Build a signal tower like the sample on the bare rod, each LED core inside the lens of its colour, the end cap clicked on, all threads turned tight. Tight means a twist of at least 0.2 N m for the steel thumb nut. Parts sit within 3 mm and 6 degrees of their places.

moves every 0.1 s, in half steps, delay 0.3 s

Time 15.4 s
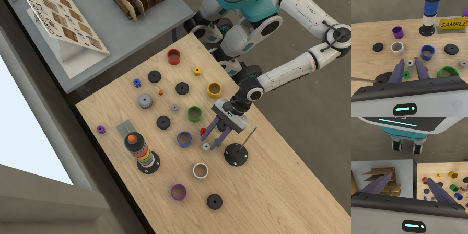C571 R496712461500600500542500409128e467659529 L519770317450571451430500571037e619704382

L490524490
L490536488
L492540490
L495536495
L496524497500500500485
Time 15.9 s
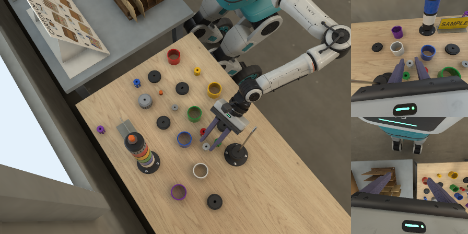C571 R496712461500600500542500409128e467659529 L518772316449571451430500571037e617705381

L500512498
L500506500
hold
hold
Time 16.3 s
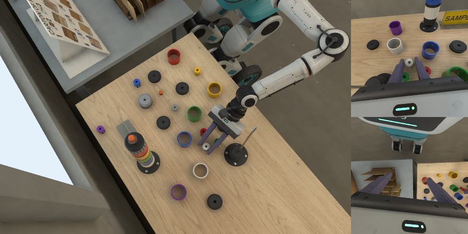C571 R496712461500600500542500409128e467659529 L516779314450571451430500571037e614706378

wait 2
L502482500
L502458502
L503426507500496500500e522502513
L510408512500494500500
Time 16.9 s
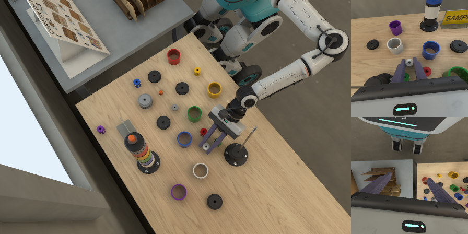C571 R496712461500600500542500409128e467659529 L516780314450571450430500571027e614705379

L516400520500492500500
L519402526500490500500
L521402529500490500500
L523402529500490500500
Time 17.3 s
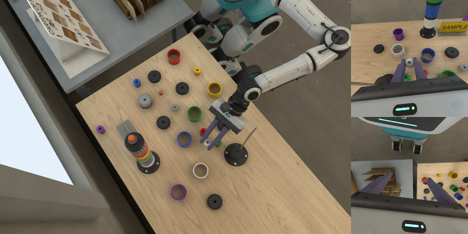C571 R496712461500600500542500409128e467658529 L518763316451571449428500569027e619705382

L525402526500490500500e505506505
L524400521502488500500e498506500
L521398519502488500500e488504489
L519398516500490500500e477502483
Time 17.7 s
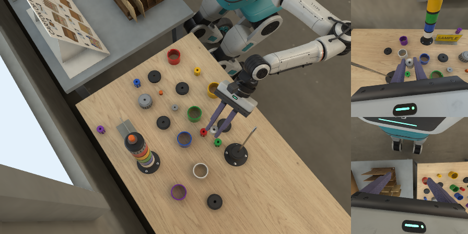C571 R496712461500600500542500409128e467658529 L522744322455571446423500564027e623705385

L520398510500490500500e468500477
L523400507500488500500e459498471
L527400497500488500500
L532402484500488500500
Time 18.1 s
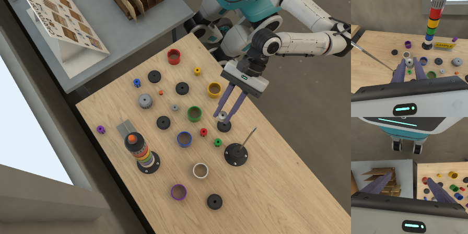C571 R496712461500600500542500409128e467658529 L527722326459571442418500558027e621706383

L539408469500490500500
L547418461498490500500
L557438463498490500500
L562460468498490500500
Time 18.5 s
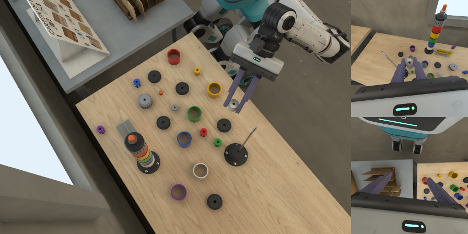C571 R496712461500600500542500409128e467658529 L534697325464571439414499550027e607704375

L553480480
L538496492
L521502498500498498500
hold
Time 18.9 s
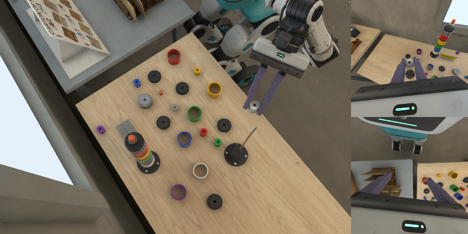C571 R496712461500600500542500409128e467658529 L545686318468571437411499545027e603703373

hold
hold
L491500484
L483500466
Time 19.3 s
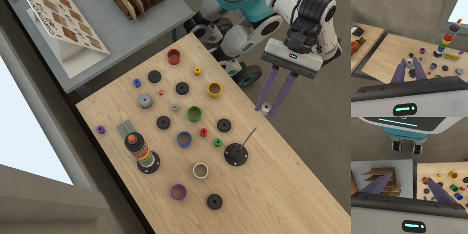C571 R496712461500600500542500409128e467658529 L550685317469571437410500544027e605703374

L478504457
L478508457498498502500
L486516470
L495524487498500500500
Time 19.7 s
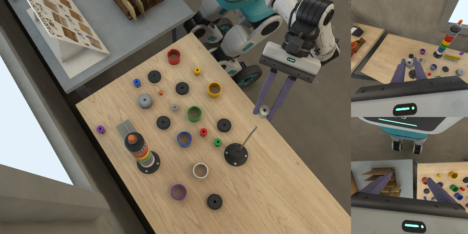C571 R496712461500600500542500409128e467658529 L549685313469571437410500544027e602703373

L499530496
L500540500
L500562500
L500582500e566510536
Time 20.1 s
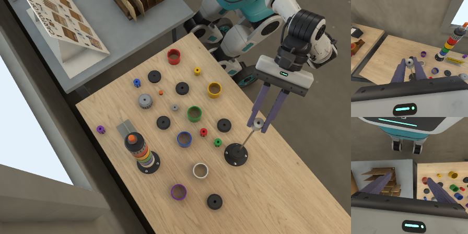C571 R496712461500600500542500409128e467658529 L545690307469571436410500543027e604703373

L500594502e563512540
L500598502e557510538
L500598500e548506536
L500598500e540504533
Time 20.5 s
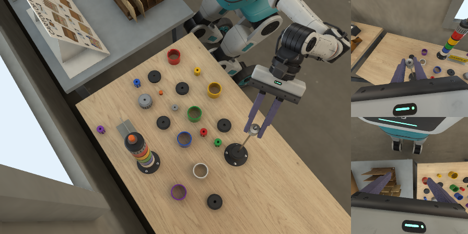C571 R496712461500600500542500409128e467659529 L545705307470570436410500543027e617705381

L500600500e531504527
L500598500e524502521
L500596502e521502519
L500596502e514500513
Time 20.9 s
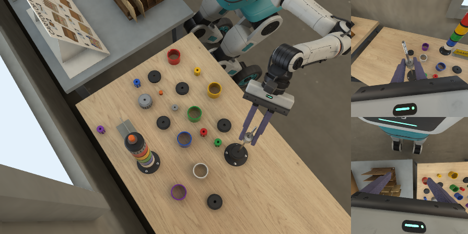C571 R496712461500600500542500409128e467659529 L545724307469570436410500543027e625706386

L500598500e509500508
L500594500e504500503
L500580500e500502498
L500562500
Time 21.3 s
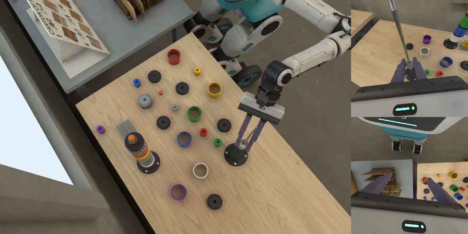C571 R496712461500600500542500409128e467659529 L545748307469571436410500543027e629706391

L500540500
L500524502500500500519
L500510500
L500504500
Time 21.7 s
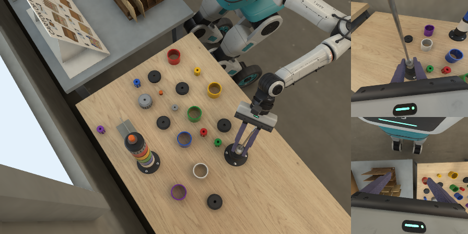C571 R496712461500600500542500409128e467658529 L545764307469571436410500543027e629707390

hold
hold
hold
L509494518
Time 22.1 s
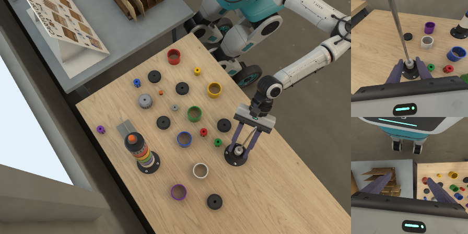C571 R496712461500600500542500409128e467658529 L545766307469570436410500543046e629707390

L517488536500500500532
L529480559500498500500
L528476573500496500500
L495470564500488500500
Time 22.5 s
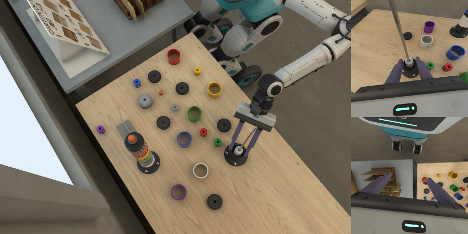C571 R496712461500600500542500409128e467658529 L547765311469570436410500543046e631706393

L452468543502480500500
L421472518502476500500
L411478494500472500500
L414484472500472500500
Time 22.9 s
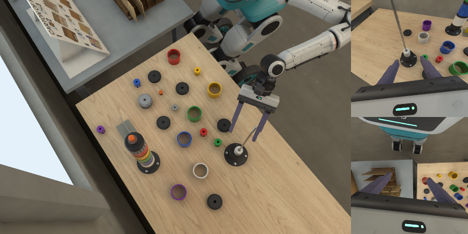C571 R496712461500600500542500409128e467658529 L546759324475570434407500536078e633706395

L419494455500472500500
L431504437500470500500
L442512427500472500500
L447520422500474500500
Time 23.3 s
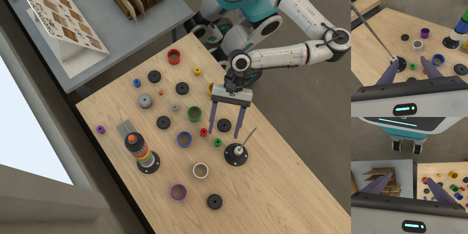C571 R496712461500600500542500409128e467658529 L528755319489571430401500515078e610707376

L453526421498474500500
L463534431498478500500e411504484
L476540446498484500500e434504493
L489536465498488502500e460508498
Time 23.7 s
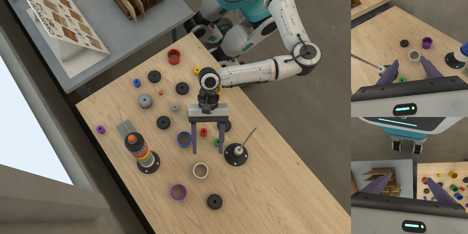C571 R496712461500600500542500409128e467658529 L515759302505571430400500493078e585709367

L496530481e478506498
L500516490500498500500e492502500
hold
hold
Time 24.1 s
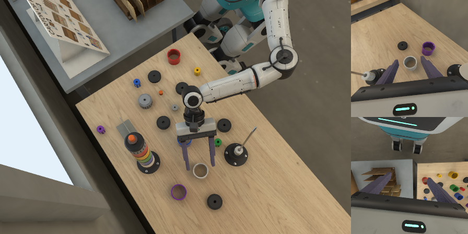C571 R496712461500600500542500409128e467658529 L512766295511571430401500484078e575710367

hold
L504514493
L505530487
L503542484
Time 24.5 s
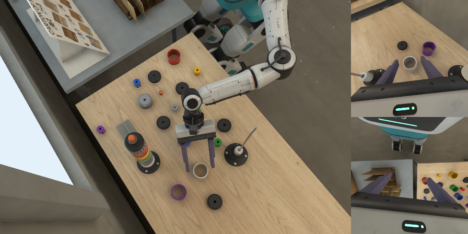C571 R496712461500600500542500409128e467658529 L512768294512571430401500483078e574710366

L503546484
L502540490
L501528496500500502474
L500514500
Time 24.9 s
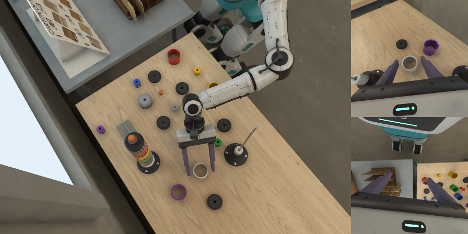C571 R496712461500600500542500409128e467658529 L513774291512571430401500483078e573711367

L500506500500500500500
hold
hold
hold
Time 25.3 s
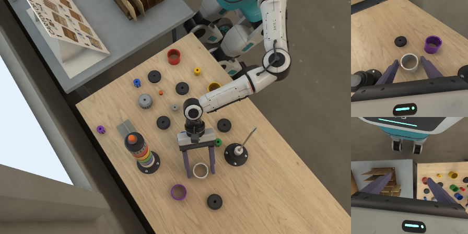C571 R496712461500600500542500409128e467658529 L513780290512571430401499483073e572713367

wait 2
L500478500
L500452500
L502422502500504500500
L504402503500508500500
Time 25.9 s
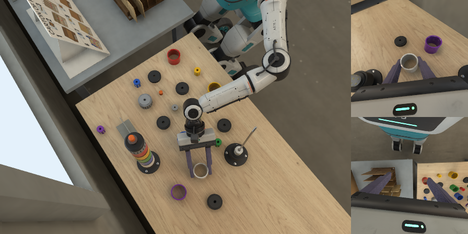C571 R496712461500600500542500409128e467658529 L513778290512571430401500483056e572713367

L507392504500508500500
L509392506500508500500
L509392508500510500500
L511392508500510500500
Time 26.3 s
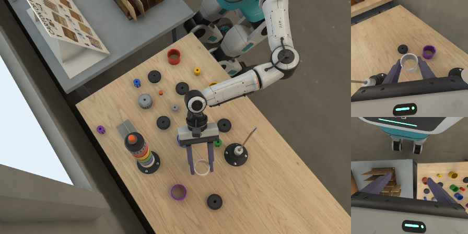C571 R496712461500600500542500409128e467658529 L513761291509571430401499487056e576709367

L511392508498510500500
L511392508498510498500e509474504
L512394509500510498500
L514394509500512500500
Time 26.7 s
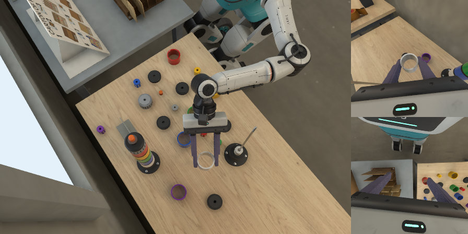C571 R496712461500600500542500409128e467658529 L516738292503571429400499495056e582705367

L520396510500512500500
L528396512500510500500
L536400516500510500500
L543404519498510500500
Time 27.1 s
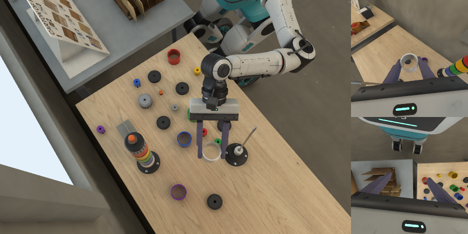C571 R496712461500600500542500409128e467659529 L518714295497571429400500504056e583700368

L557414522498510500500
L568430526500508500500
L575458532500508500500
L575484532500506500500
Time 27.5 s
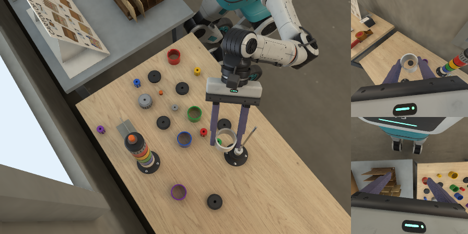C571 R496712461500600500542500409128e467659529 L527693298491571430401500512056e584695368

L558500524500504500500
L537506518
L516506510
hold
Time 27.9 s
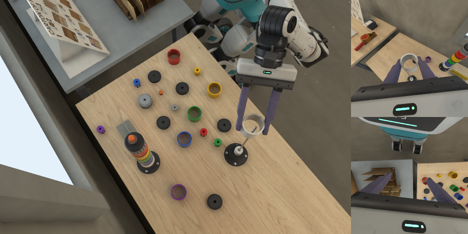C571 R496712461500600500542500409128e467659529 L543685305487570430402499518056e592697370

hold
hold
L500520498500502500500
L500542498
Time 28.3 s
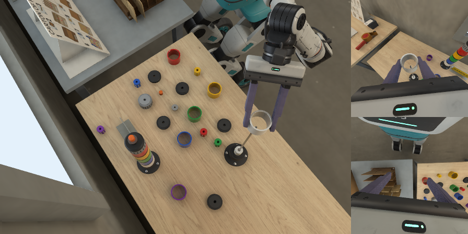C571 R496712461500600500542500409128e467659529 L546686307487570430402500518056e596699370

L500566500
L498582500
L500590500
L500592500
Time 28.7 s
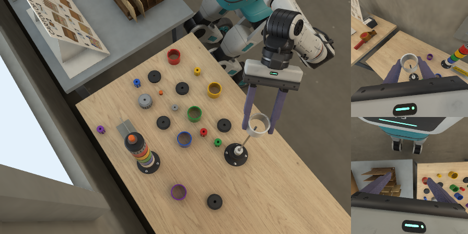C571 R496712461500600500542500409128e467659529 L546694306486570430402500519056e601703372

L500592502e540528525
L500590500e536530524
L500590500
L500592500
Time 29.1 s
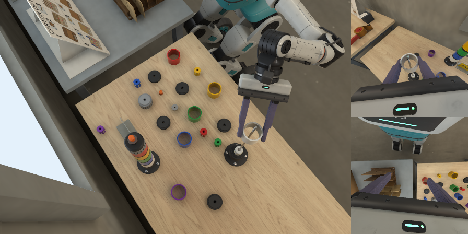C571 R496712461500600500542500409128e467659529 L546711306487570430402500519056e610708376

L500592500
L500590500
L500590502
L500590502e514508513
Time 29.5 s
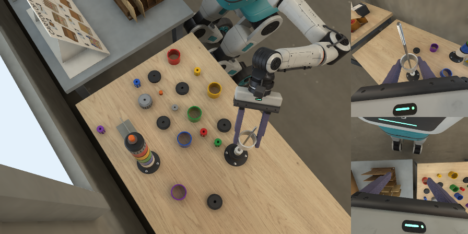C571 R496712461500600500542500409128e467658529 L546734306486570430402500519056e619714382

L500588500e512506511
L500584500e509504508
L502570500e502500502
L500552500
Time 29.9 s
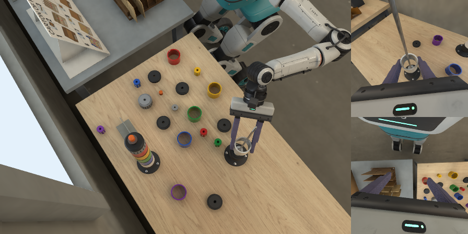C571 R496712461500600500542500409128e467658529 L546754306486570430402500519056e623715385

L500534500
L500520500500500498519
L500510500
hold
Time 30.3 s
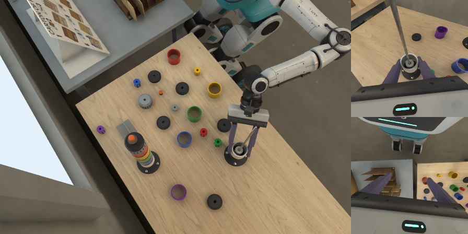C571 R496712461500600500542500409128e467658529 L546766306486571430402500519056e623715386

hold
hold
hold
hold
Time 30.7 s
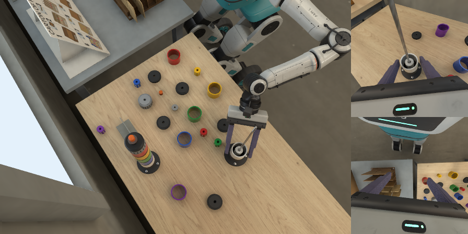C571 R496712461500600500542500409128e467658529 L546768306487571430402500519075e623715385

hold
L504494519
L508488542500500500504
L513480566e527512528
L506474579500498500500e523514525
L476464565500494502500
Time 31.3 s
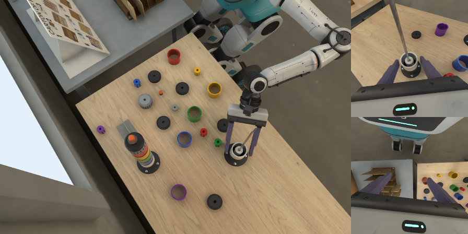C571 R496712461500600500542500409128e467658529 L547766311487571430402500519075e625715387

L443458537500490500500
L420460502502490498500
L413468474502490500500
L418482450500488500500
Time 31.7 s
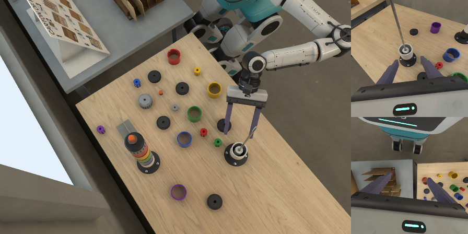C571 R496712461500600500542500409128e467658529 L542759324489570430401500515079e623715386

L429494436500488500500
L440506422500488500500
L450514414500488502500
L457520411498488502500
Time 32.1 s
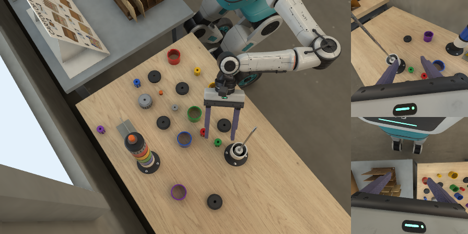C571 R496712461500600500542500409128e467658529 L527755316495571430400500507079e607709375

L464520409498488500500e423482486
L477520405498488500500
L494516401498490502500
L522520404500490502500
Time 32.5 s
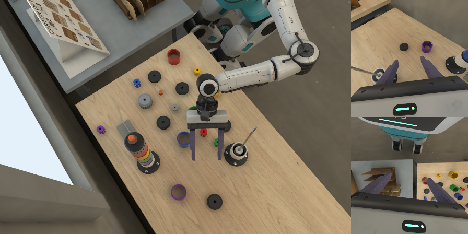C571 R496712461500600500542500409128e467658529 L516758298502571430400500498079e589705368

L543518411500490502500
L550526427498492500500
L547536442498494500500
L532536462498496500500
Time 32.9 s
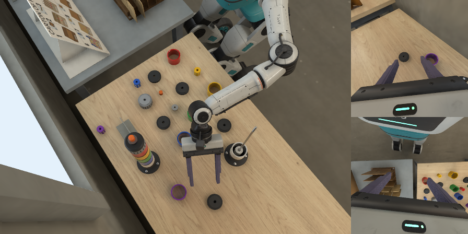C571 R496712461500600500542500409128e467658529 L518762276509571430401500487079e572704366

L517528479
L506516493498498500500
hold
L502500500500500500500
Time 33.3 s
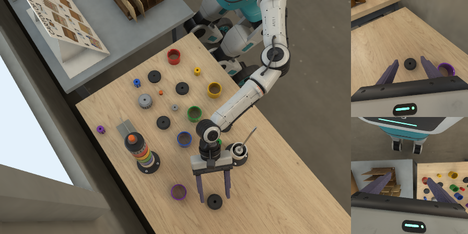C571 R496712461500600500542500409128e467658529 L524769267511571430401500484079e569707366

hold
hold
L502512492
L503524484
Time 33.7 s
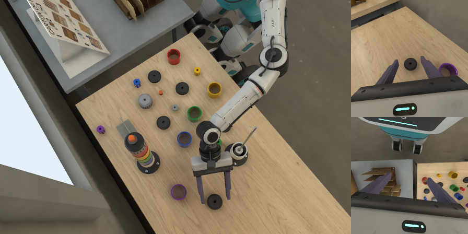C571 R496712461500600500542500409128e467658529 L525770267512571430401500483079e569707367

L501536484
L500542488
L502536492
L501524496500500500473
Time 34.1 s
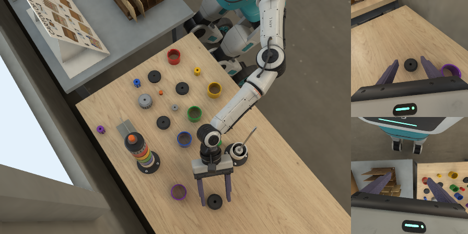C571 R496712461500600500542500409128e467658529 L525774265512571430401500483079e567709367

L500512500
L500506502
L498502500
hold
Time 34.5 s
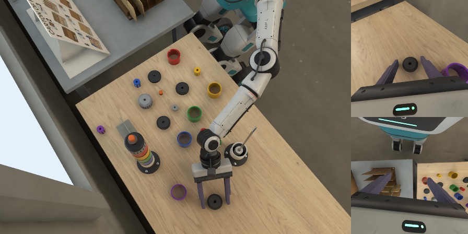C571 R496712461500600500542500409128e467658529 L525780263512571430401500483079e563712367

hold
hold
hold
hold
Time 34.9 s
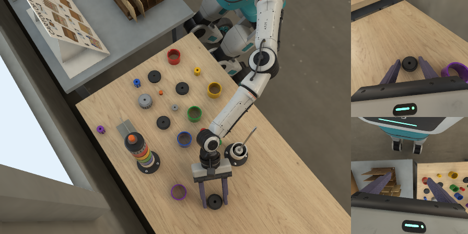C571 R496712461500600500542500409128e467658529 L525781263512571430401500484056e562713367

L502478500
L500452500
L491424502500504500500
Re500500500 L481404504500506500500e515456499
L470396508500508500500
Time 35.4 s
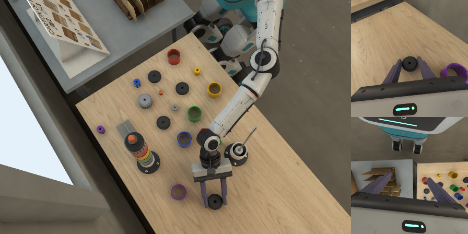C571 R496712461500600500542500409128e467658529 L525778263512571430401500483055e563712367

L465396511500508500500
L464400515500508500500
L465400519500508500500
L472398525500510500500
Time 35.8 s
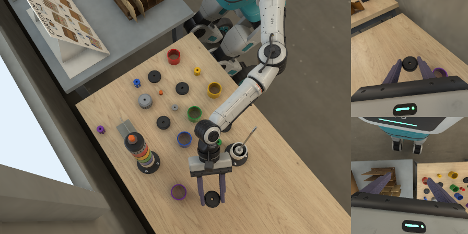C571 R496712461500600500542500409128e467658529 L519754265507571430401500489055e566702367

L480396529500510500500
L493398533500510500500
L502400537500510500500
L516404542500510500500
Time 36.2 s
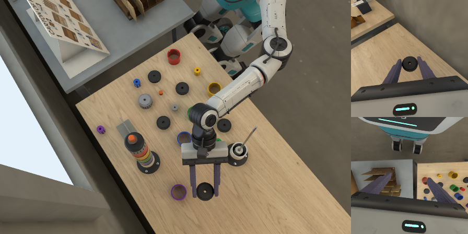C571 R496712461500600500542500409128e467658529 L513732270502571430400500496055e567695368

L524406544500510500500
L536412544500510498500e543480507
L546416546500510498500
L558424547500508500500
